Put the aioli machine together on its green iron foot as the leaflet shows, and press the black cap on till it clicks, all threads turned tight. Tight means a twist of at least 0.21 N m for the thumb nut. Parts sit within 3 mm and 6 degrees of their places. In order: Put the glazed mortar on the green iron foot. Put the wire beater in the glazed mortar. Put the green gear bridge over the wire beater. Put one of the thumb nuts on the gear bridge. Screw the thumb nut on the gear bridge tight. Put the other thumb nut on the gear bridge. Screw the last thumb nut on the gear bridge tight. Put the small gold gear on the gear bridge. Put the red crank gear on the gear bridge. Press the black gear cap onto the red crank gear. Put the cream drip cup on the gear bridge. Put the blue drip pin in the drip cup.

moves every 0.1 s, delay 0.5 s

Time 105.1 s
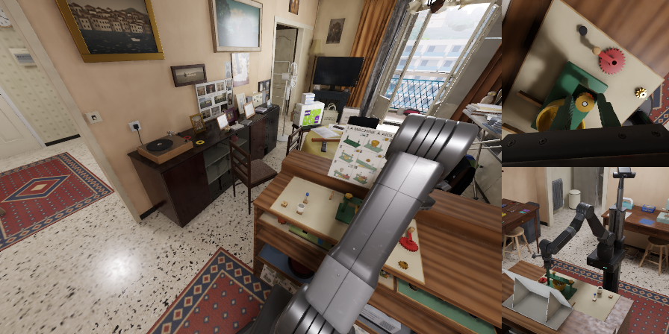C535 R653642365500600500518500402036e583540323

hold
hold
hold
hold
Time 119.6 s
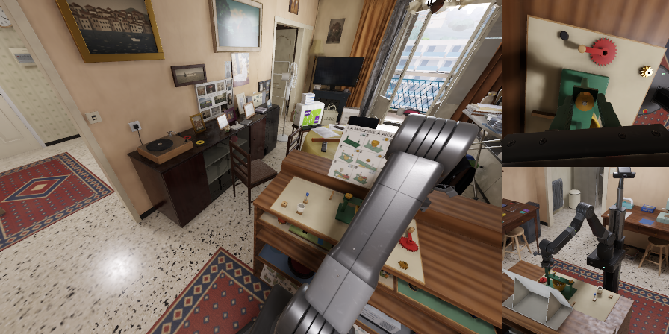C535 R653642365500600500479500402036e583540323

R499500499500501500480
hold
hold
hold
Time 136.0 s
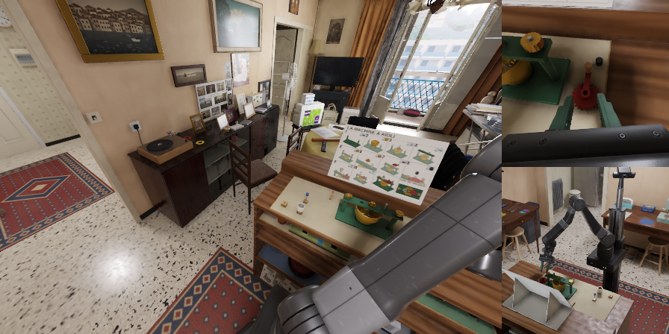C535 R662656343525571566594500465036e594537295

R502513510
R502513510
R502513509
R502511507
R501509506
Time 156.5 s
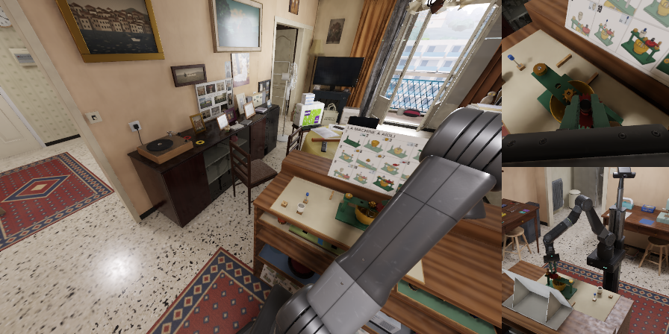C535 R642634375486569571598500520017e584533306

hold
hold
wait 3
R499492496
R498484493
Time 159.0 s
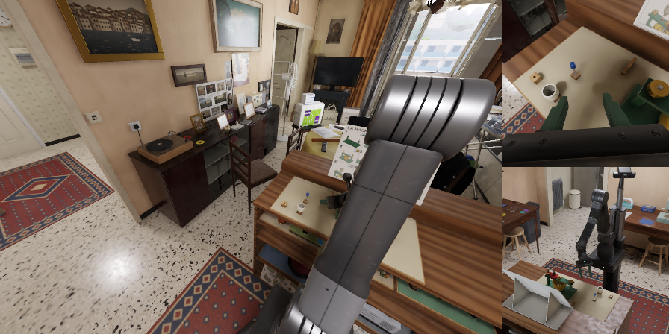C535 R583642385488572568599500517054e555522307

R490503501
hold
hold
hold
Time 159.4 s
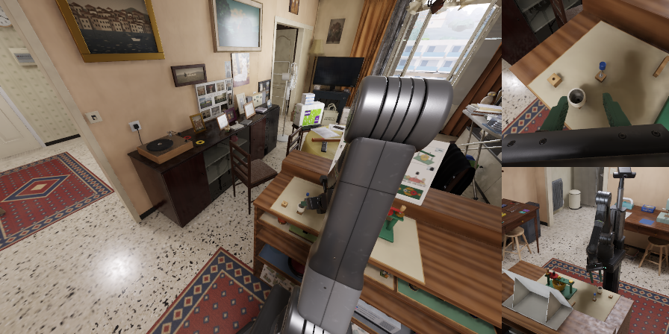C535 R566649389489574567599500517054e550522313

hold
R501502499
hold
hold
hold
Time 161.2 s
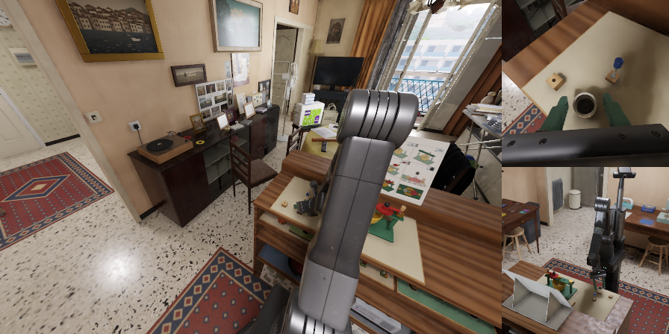C535 R562660395489574567599500517054e554529325

hold
hold
hold
R500501499500500500497
hold
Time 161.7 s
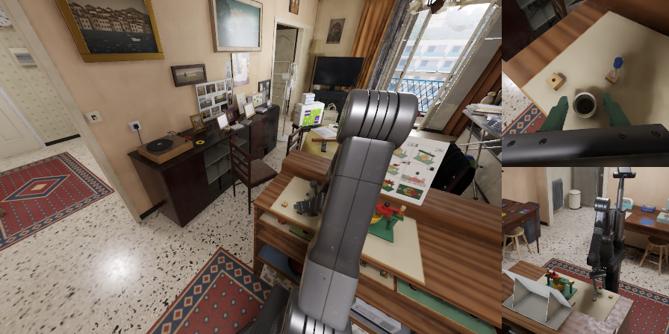C535 R562660395489574567599500517054e554529325

hold
R500491499
R501481498
R509472497500503500500
R519468497500505500500
R530467496500506500500
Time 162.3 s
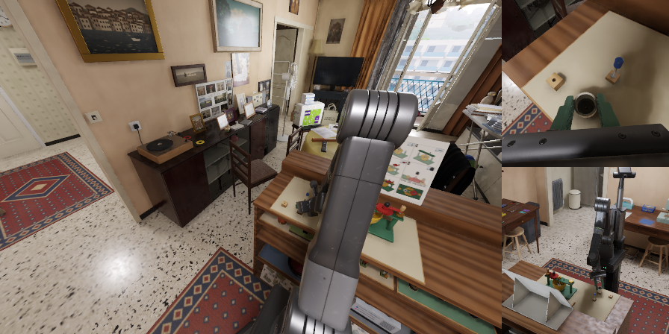C535 R562660395489574567599500517034e554529325

R538468494500507500500
R543471493500507499500
R544474493500507499500
R546476494500507500500
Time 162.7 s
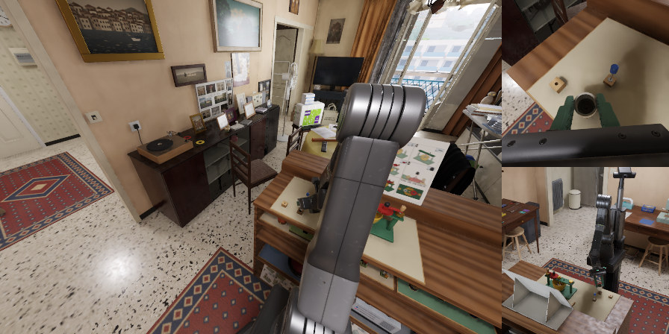C535 R563653394489574567599500515034e550525319

R547479493500507500500
R548481493500507499500
R549484493500508499500
R550488493500507500500
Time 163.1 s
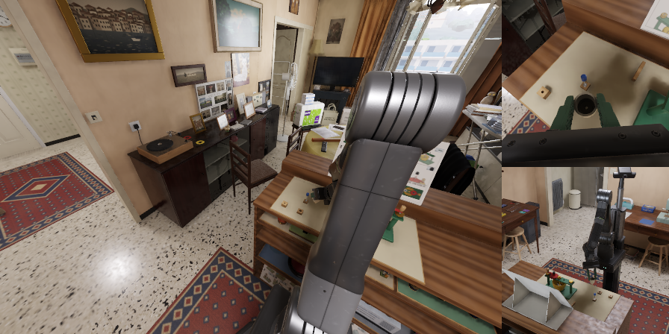C535 R576640393494574567600501507034e548520307

R550494493500507500500
R544504493500507500500
R535512494500506499500
R522517497500504499500
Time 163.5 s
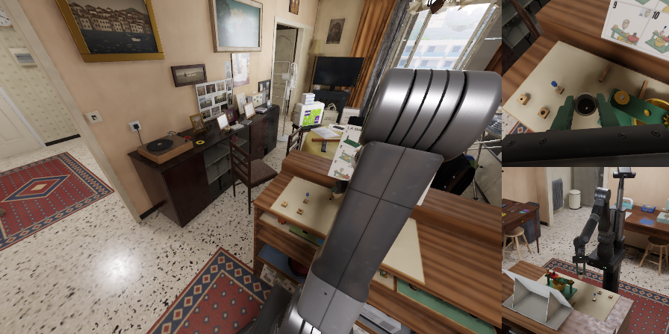C535 R599629389502574567600500496034e551519303

R509516498500503500500
R502510499
hold
hold
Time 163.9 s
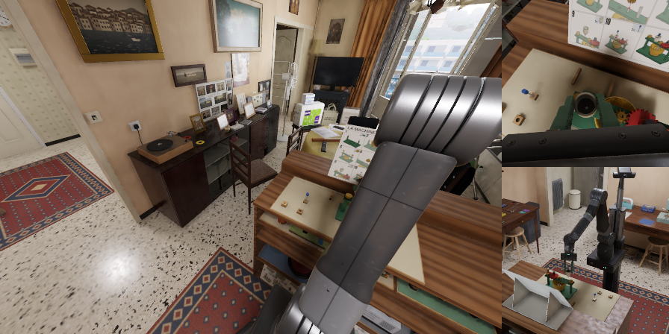C535 R619626386509574567599501486034e558521304

hold
hold
hold
R498501499
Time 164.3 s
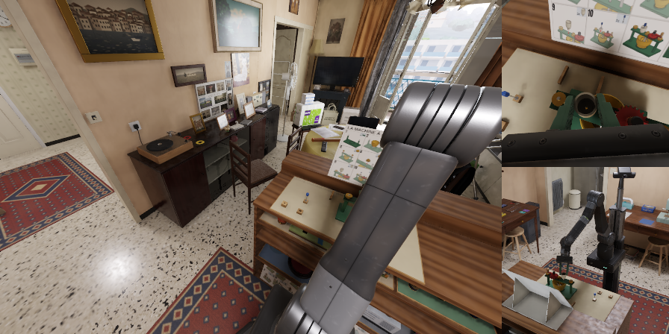C535 R626632385512574566598500481034e563524307

hold
hold
R499500500
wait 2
R499503499
R500505500
R500506500
R499506499
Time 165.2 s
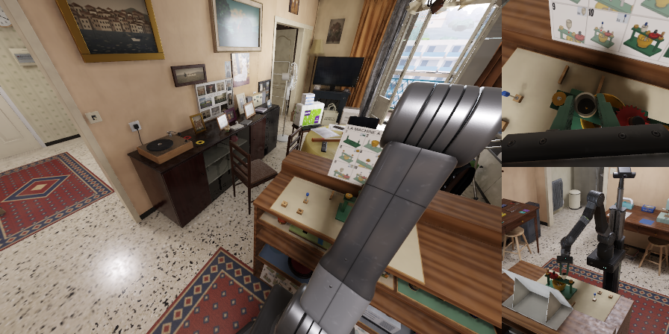C535 R625632386512574566598500481034e563524307

R499505499
R499505499
R499506499
R499506499
hold
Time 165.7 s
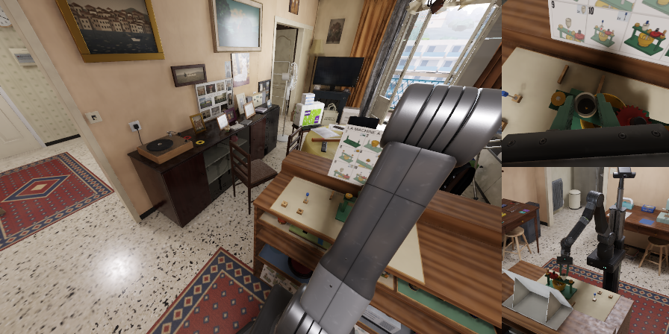C535 R625633386512574566598501481034e564525308

hold
R499501499500500500512
hold
hold
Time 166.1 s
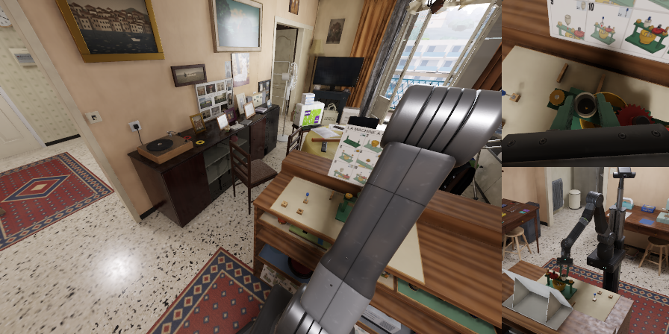C535 R625636386512574566598500481034e565525309

hold
hold
hold
hold
hold
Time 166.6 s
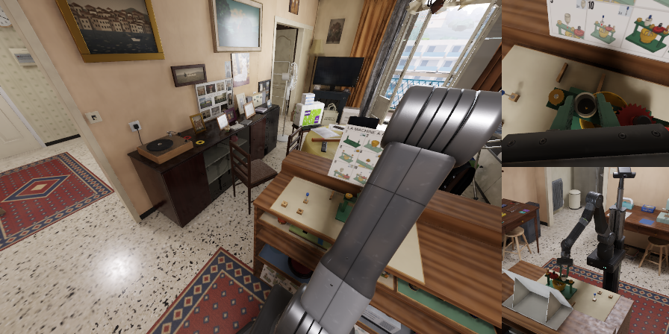C535 R625636386512574566598500481034e565525309

R499492497
R497484494
R488478496501498499500
R477478502501496499500
R465487511500494500500
R457499518500493500486
R454509521501493500500
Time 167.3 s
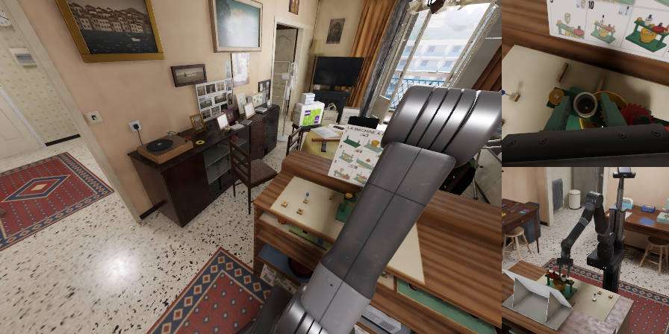C535 R625635385512574566598501481046e565525308

R454513521501493500500
R455516520501493500500
R456518520501493500500
R457520520501492500500
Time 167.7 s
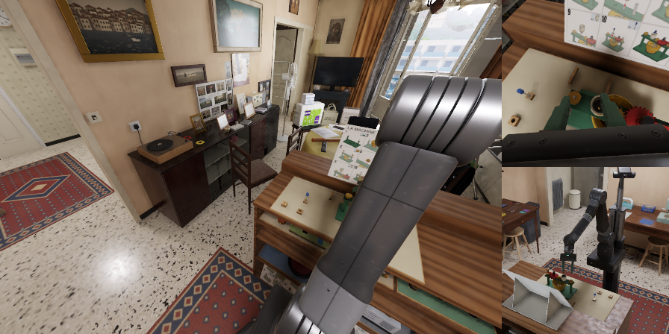C535 R616627387509574567599500486046e557521304

R459522519501492500500
R464523517501493501500
R471522514501495501500
R481519509501496500500
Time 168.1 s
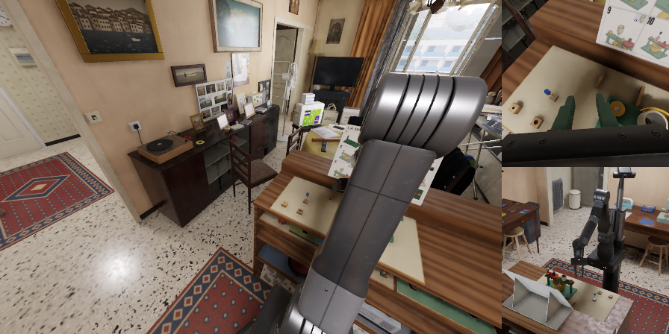C535 R597632396503573568600500497032e552521308

R489515504500497500500
R495508500
R498503499
hold
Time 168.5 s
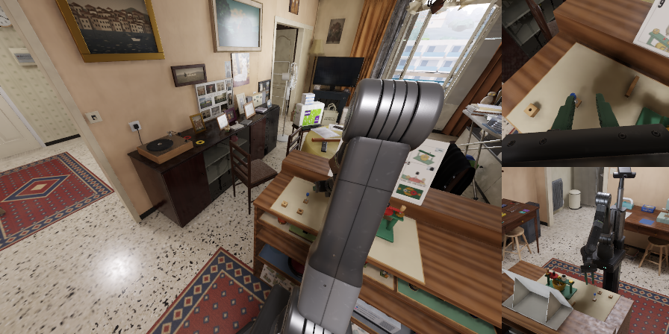C535 R580641405495572569600500507032e551524317

hold
hold
hold
hold
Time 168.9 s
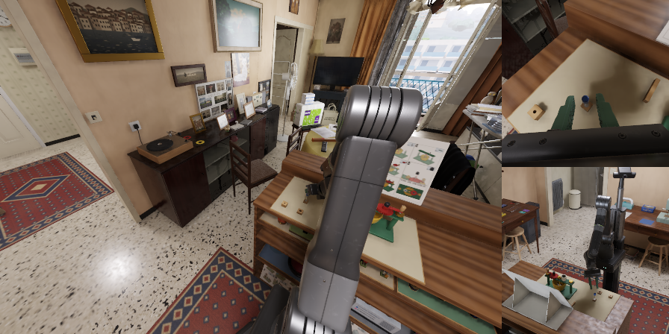C535 R574647408492572569599500511032e552527322

R501501498
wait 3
R499506502
R498512506
R498516508
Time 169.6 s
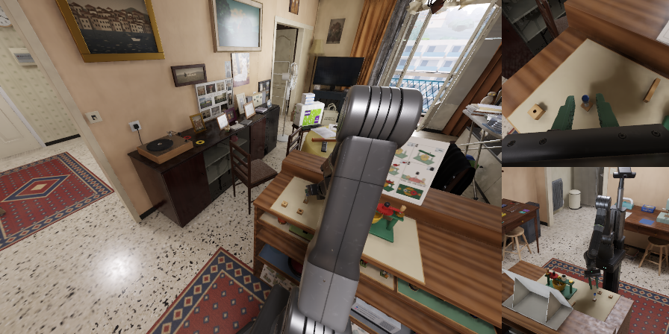C535 R575647407492572569599500511032e552527322

R498516507
R498514506
R498512505
R499507502
hold
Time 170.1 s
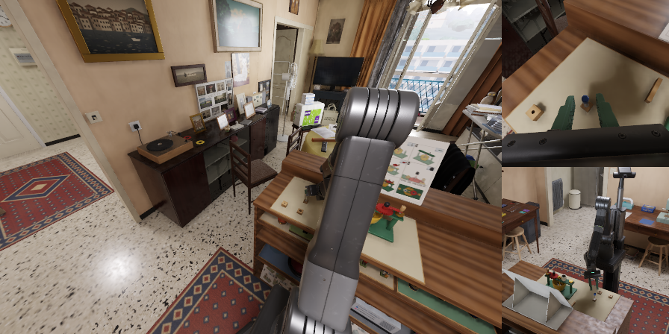C535 R574650409492572569599500511032e553529325

hold
R500500499501500500477
hold
hold
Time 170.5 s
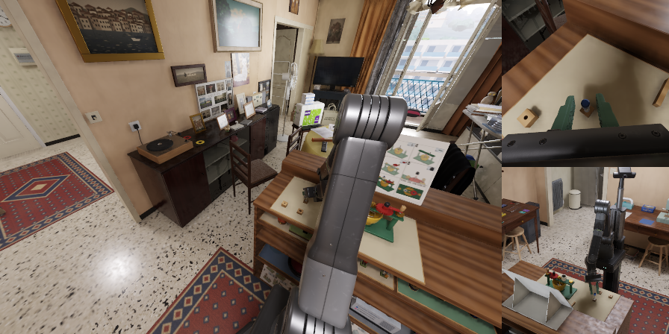C535 R574655412492572569599500511032e555532330

hold
hold
hold
R500501499500500500496
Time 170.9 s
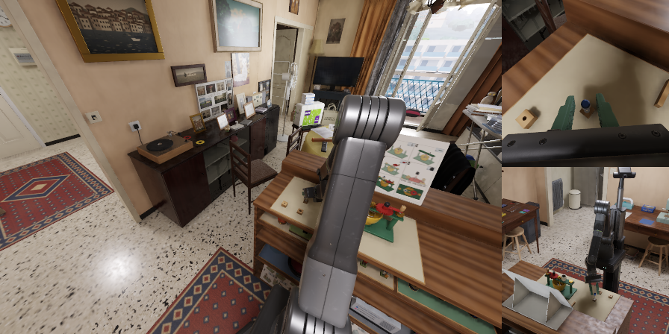C535 R574656412492572569599500511032e555533330

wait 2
R500491499
R502481498
R511472492500503500500
R523468487500506500500
R532466483500508500500
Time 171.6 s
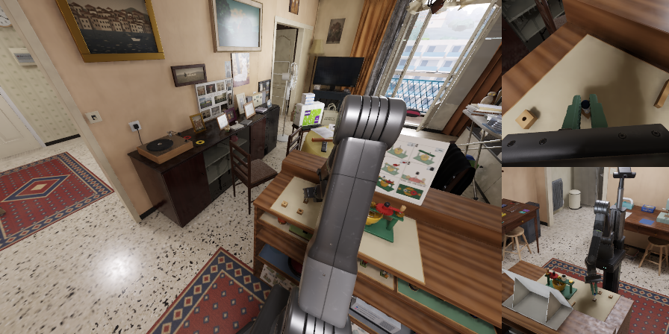C535 R574656412492572569599500511013e555533331

R537467481500509500500
R540468480500510500500
R541469480500510499500
R541471479500509499500
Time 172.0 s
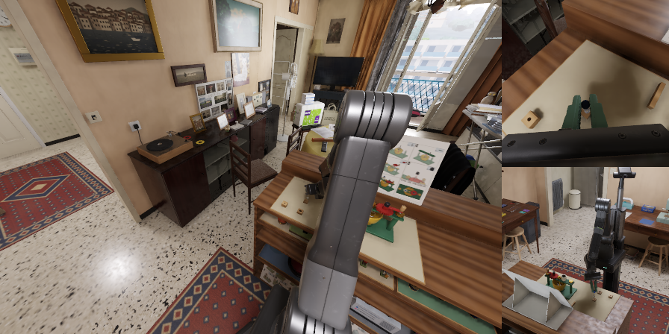C535 R576649411493572569600500510013e553529325

R541472478500509500500
R543474478500510500500
R544476478500510500500
R543483478500509499500
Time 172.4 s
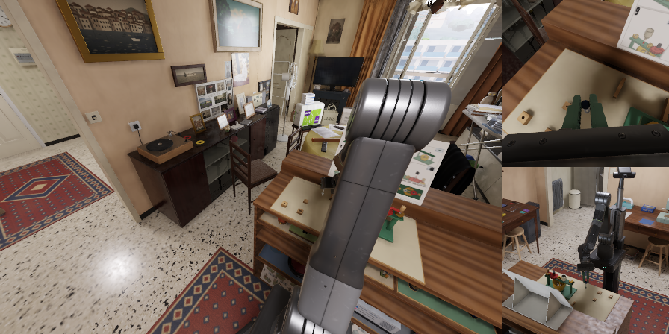C535 R591634404501572570600501497013e551523313

R539491479500508499500
R526505486500505500500
R513517493500503500500
R504520497
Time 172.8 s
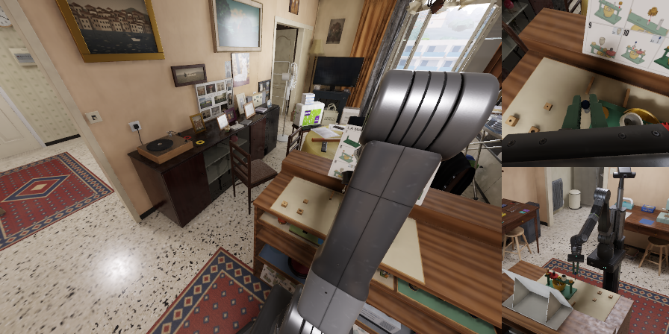C535 R609621395511572569599500483013e551520303

R500518499
R499511499
hold
hold
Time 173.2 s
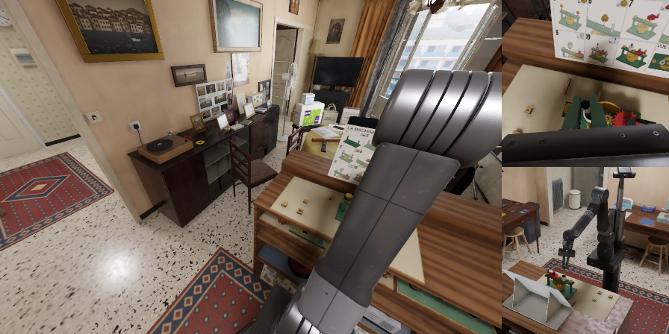C535 R624617387518572567596501473013e555520301

hold
hold
hold
R499500500
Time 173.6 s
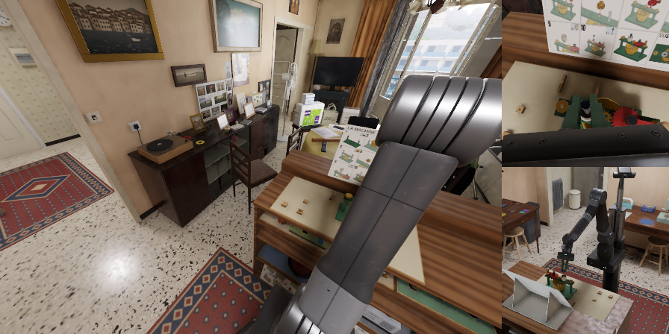C535 R626625386520572567596500472013e558521304

hold
R499500500
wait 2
R499501499
R499503499
R499505499
R499506499
R499506499500501500500
R499505499
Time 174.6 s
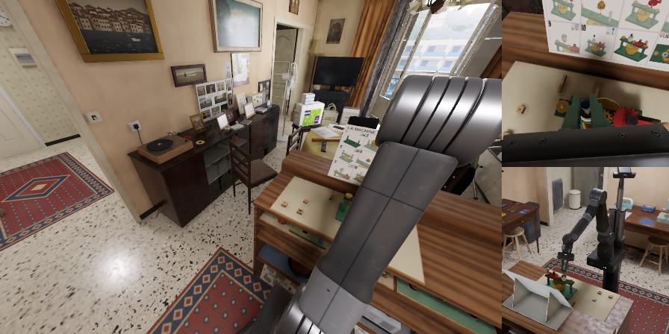C535 R626624386520572567596500472013e558521304

R499505499
R500505499
R500506499
R499506500
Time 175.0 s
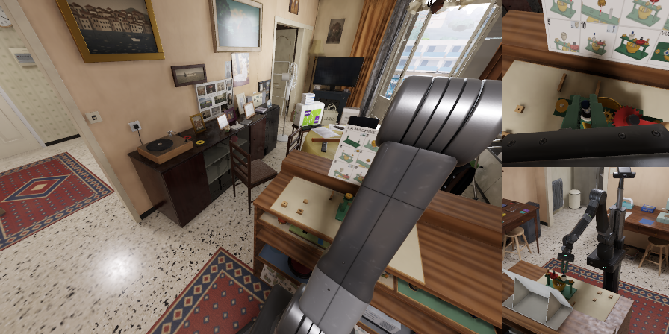C535 R625626386520572567596500472013e558522304

R499506499
R499505499
R499505499
hold
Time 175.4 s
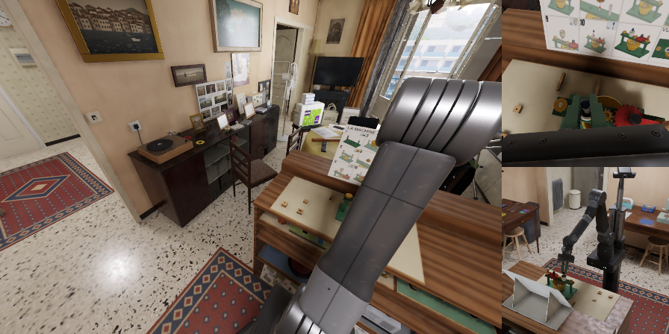C535 R626628386520572567596500471013e559522305

hold
hold
R499501499500500500511
hold
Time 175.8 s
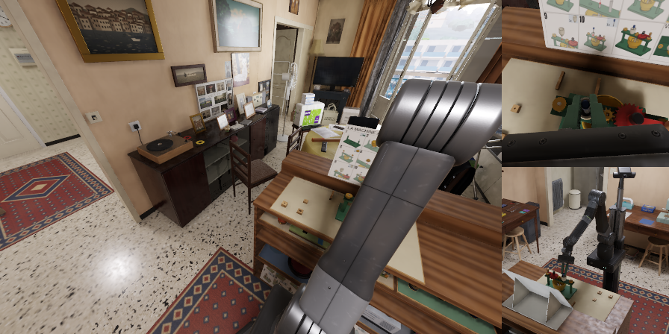C535 R626630386520572567596500471013e560523306

hold
hold
hold
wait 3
R499493498
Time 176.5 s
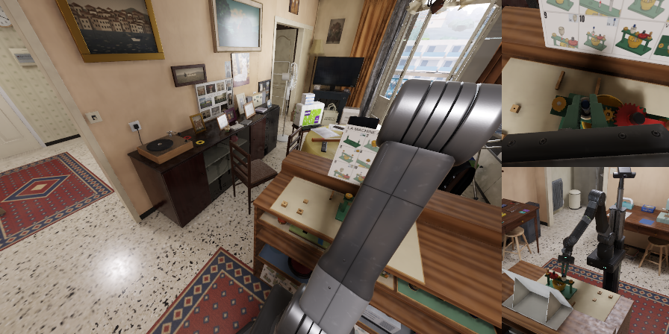C535 R625631386520572567596500471014e561523307

R498485496
R496479493
R494477490500500500540
R489475485500500500540
R485474480500500500540
R480472475500500500540
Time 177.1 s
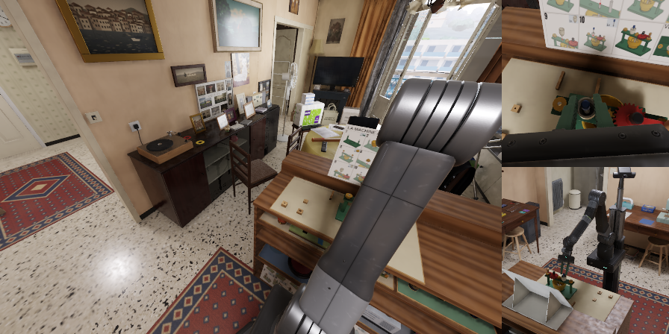C535 R625629386520572567596500471024e560523306

R478472474500500500540
R479475476500499500540
R483479479500500500540
R488485485500500500540
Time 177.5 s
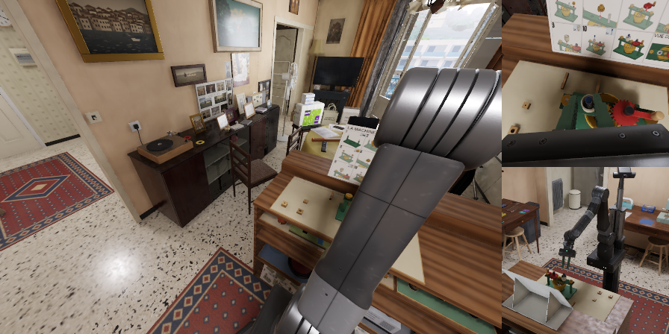C535 R622618381520572567596500471024e553519299

R491491490499500500523
R496496495
hold
R500501500
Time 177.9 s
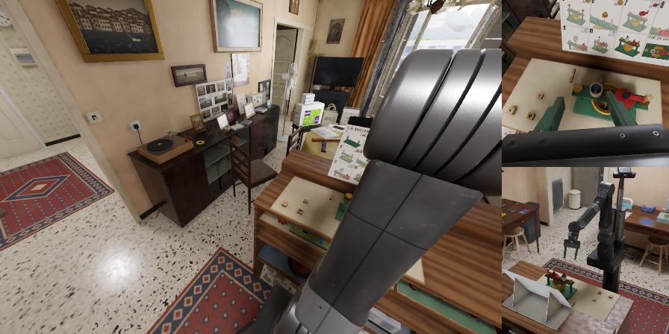C535 R613607371520572567596500471076e541515285

hold
hold
hold
hold
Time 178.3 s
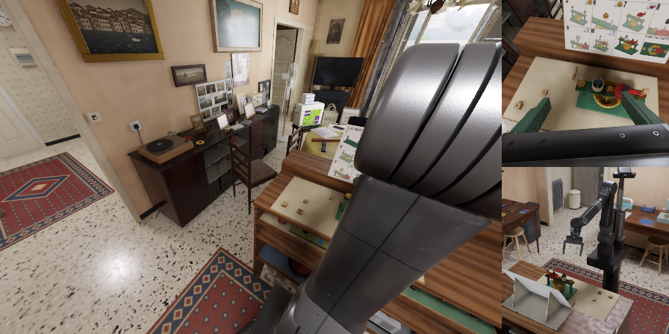C535 R610603367520572566596500471110e535514279

hold
hold
hold
R500501500
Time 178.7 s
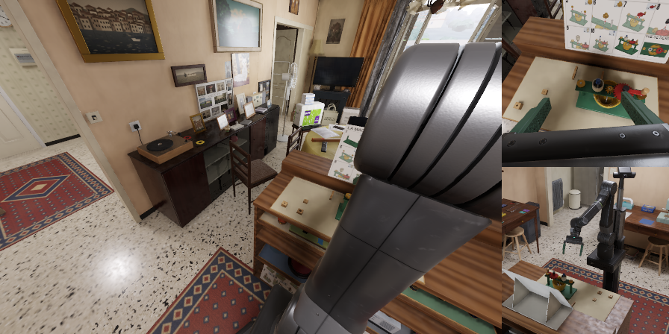C535 R610603367520572566596500471110e535514279

hold
hold
hold
